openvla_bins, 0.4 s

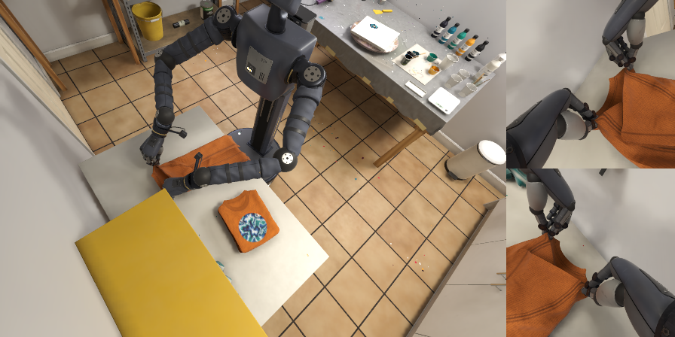R -434 -28 1030, -21 57 80, -44 67 -60, 0, tips 15 48 124, 22 47 124, 8 54 127, -13 47 122, -28 49 109. L -342 95 982, -30 44 85, 95 7 30, 0, tips 15 -46 124, 23 -54 127, 8 -53 127, -12 -47 122, -28 -49 109. Base. Camera 1040, 13 -44 -89

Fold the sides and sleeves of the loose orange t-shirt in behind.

137 117 117 129 122 131 0 128 128 128 128 128 128 128 128 128 128 128 128 128 128 128 138 117 116 121 126 128 0 128 128 128 128 128 128 128 128 128 128 128 128 128 128 128 128 128 128
